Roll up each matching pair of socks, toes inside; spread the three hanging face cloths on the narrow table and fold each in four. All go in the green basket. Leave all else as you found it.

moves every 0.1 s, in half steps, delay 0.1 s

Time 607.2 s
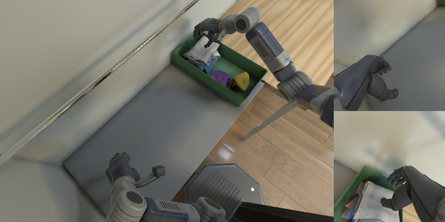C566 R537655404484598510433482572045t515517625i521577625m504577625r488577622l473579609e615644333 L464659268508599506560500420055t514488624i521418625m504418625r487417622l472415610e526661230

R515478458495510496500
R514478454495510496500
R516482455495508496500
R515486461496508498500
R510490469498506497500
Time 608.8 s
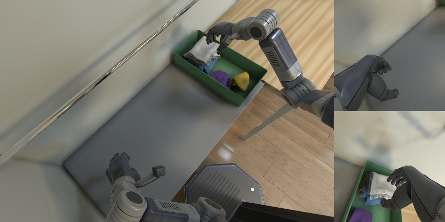C566 R550646389491599506452490587051t515514625i521580625m504580626r488580622l473582609e618647330 L464659268508599506560500420055t514488624i521418625m504418625r487417622l472415610e526661230

R544476497499524498500e511492505
R543476495499524498500t500497500i500503500m500503500r500503500l500503500e512492507
R538480496499522498500t500498500
R532482497497518499500t500498500i500502500m500502500r500502500l500502500
R525486497497514499500
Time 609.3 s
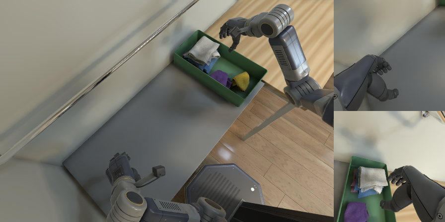C566 R560641389493600506470492595057t515511625i521583625m504583625r487584622l473586609e620645331 L464659268508599506560500420055t514488624i521418625m504418625r487417622l472415610e526661230

R517490496500510500500
R508494497
hold
hold
R496502501499498498500 L505500507501504502500
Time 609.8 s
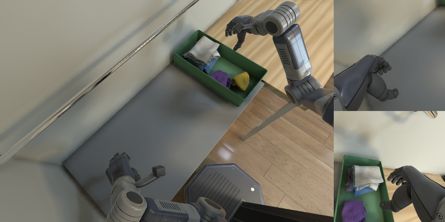C566 R563639389493600506476492597059t515510625i521584625m504584625r487585622l473587609e620645331 L464659268508599506560500420055t514488624i521418625m504418625r487417622l472415610e526661230

R491504504499496498500r500499500l500499500 L510500518499506503500
R485508510500492500500t501505500i500497500m500498500 L518500529499510503500
R480510514500490500500t500502500i500498500r500498500l500498500 L523498540499514503500
R477512516500488500500t500505500i500497500 L527498550499516503500
R474514518500486500500t500499500i499500500r500498500l500498500 L530500555499518503500
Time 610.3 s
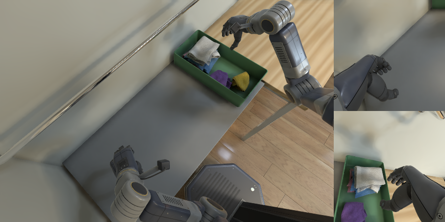C566 R559641391493600505470493595055t515512625i521582625m504582625r487584622l473585609e619644332 L468659276507600504552500415055t514488624i521418625m504418625r487417622l472415610e527661231

R474516518500484500500t500504500i500497500m500498500 L531500556498520504500e508492519
R472516516500484500500t500499500i500499500m500499500r500498500l500498500 L531498556498520504500e507490522
R475514517500486500500t500504500i500497500m500499500r500498500 L531498556499520503500e504492519
R475514517501486502500t500501500i500499500m500498500r500497500l500498500 L531500556499520503500e504492519
R477514516501486502500t500505500i500497500r500498500 L531500556501518504500e502492521
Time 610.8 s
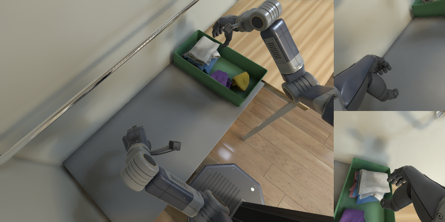C566 R551646397493600503456494590050t515515625i521579625m504581626r488581622l473582609e617643334 L477659293504600501535500406055t514488624i521418625m504418625r487417622l472415610e528659236

R479512515500484500500t500501500i500499500m500497500r500498500l500498500 L531500556501518504500e502490521
R480512516500484500500t500504500i500497500m500499500 L531498556499520503500
R481512515500486500500t500500499i500499500r500498500l500498500 L530498555499520503500
R482514512500486500500t500499500m500498500 L530500555499520503500
R482512512500488500500 L531500556499518503500
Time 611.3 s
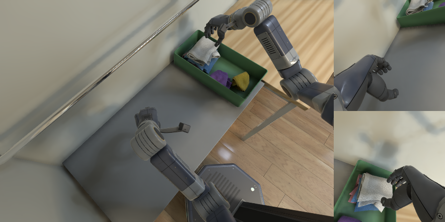C566 R545650402493600502444495582044t515518624i521576626m504579626r488578622l473580609e615641336 L485659309501600500517499401055t514488624i521418625m504418625r487417622l472415610e528655242

R485512513500490500500t500499500 L530500557501518502500
R485512513500492500500 L528500556501518502500
R485512513499494498500 L530500555501516502500
R483510511499494498500 L530502555502516499500
R485510510500494500500 L530504555502516499500
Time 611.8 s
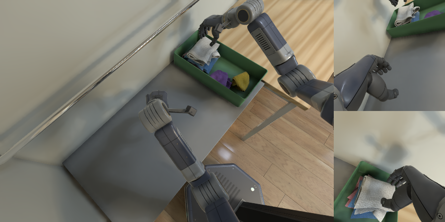C566 R541654406494600500437496577045t515517624i521576626m504577625r488577622l473579609e612638339 L493660326499600499499499400055t514488624i521418625m504418625r487417622l472415610e527650250

R488512511500496500500 L530506555502518499500
R488510511499496498500e493486512 L530508555500518500500
R487510509499494498500 L528506556501516502500
R487510509499494498500 L528506556503516501500
R487510509500494500500t500501500i500499500m500499500r500499500l500499500 L528508556502516499500e501464533
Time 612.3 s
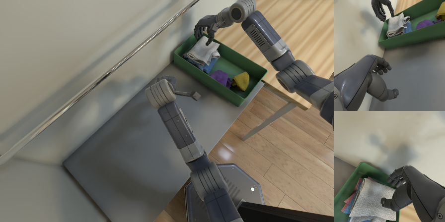C566 R536658410495600498432498573045t515517624i521576626m504577625r488577622l473579609e609635341 L502662344499600499481499402055t514488624i521418625m504418625r487417622l472415610e526643258

R490510510500494500500 L528510556502518499500
R490510507499494498500 L530508555503518501500
R492508506499494498500 L526508548501514502500
R493506505500494500500 L523506540502512499500
R496504501 L516504530502510499500
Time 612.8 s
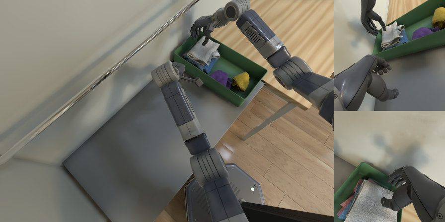C566 R534661413496600497428499570043t515518624i521576626m504576625r488577622l473579609e606633343 L508665358499600499468499405055t514488624i521418625m504418625r487417622l472415610e525632266

R497502499500498500500 L511502519503506501500
L506500508
L502498499500502500500
L501498497
hold
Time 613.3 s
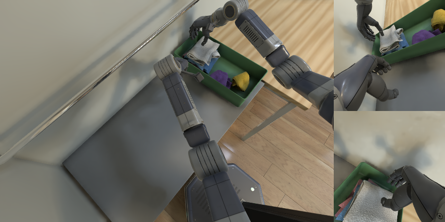C566 R533662413496600497427499569043t515518624i521576626m504576625r488577622l473579609e606633343 L510666362500600499463499407055t514488624i521418625m504418625r487417622l472415610e524628268

hold
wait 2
L498498494
L497498492
hold
hold
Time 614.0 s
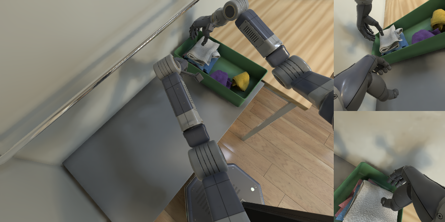C566 R533662413496600496427499569043t515518624i521576626m504576625r488577622l473579609e606633343 L510666362500600499463499407055t514488624i521418625m504418625r487417622l472415610e524629268

hold
R501502497
R501508497499498498500
R501514497
R502516499499498498500
R502520499498496497500
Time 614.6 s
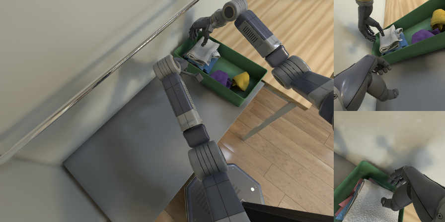C566 R534665413497600496427501568043t515518624i521576626m504576625r488577622l473579609e605633343 L510666362500600499463499407055t514488624i521418625m504418625r487417622l472415610e524629268

R500520500498496497500
R500518500498498497500
R501518497
R499516496498500497500
R501516497497500495500r500499500
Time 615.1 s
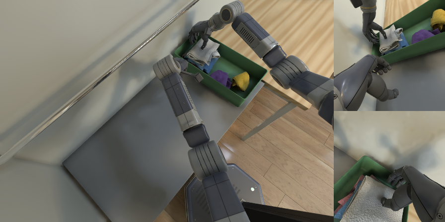C566 R534671414500600493425505566043t515518624i521576626m504576625r488577622l473579609e603633343 L510666362500600499463499407055t514488624i521418625m504418625r487417622l472415610e524629268

R499510498
R499508498499500498500
R499506498499500498500t500501500
R499504498499500498500
L501498497
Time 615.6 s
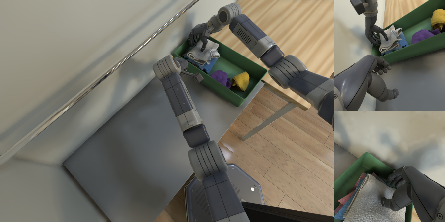C566 R534674414503600491425508566042t515518624i521576626m504575625r488576622l473579609e602632343 L510666362500600499463499407055t514488624i521418625m504418625r487417622l472415610e524629268

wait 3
Rm500501500
Rt500501500i500499500m500500499r500499500
Rm500499500l499499500
R502500496499500498500t500501500i500498500r500498500
R502500496498500497500t500503500r500495500l500493500
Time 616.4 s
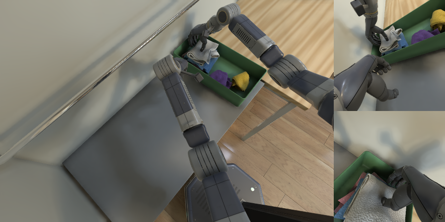C566 R534674414503600491425508566041t515519624i521575626m504575625r488575622l473578609e601632343 L510665362500600499463499407055t514488624i521418625m504418625r487417622l472415610e524628268

R501500494498500497500t500501500m500499500r500498500l500498500
R501502494497500495500t500501500i500499500r500495500l500494500
R501502494495500496500t500506499i500496499m500498499r500496500l500496500
R501500494495500496500t500504500i500495500m500495500r500498500l500498500
R502502496497500495500t500501500i500499500m500499500r500498500l500498500
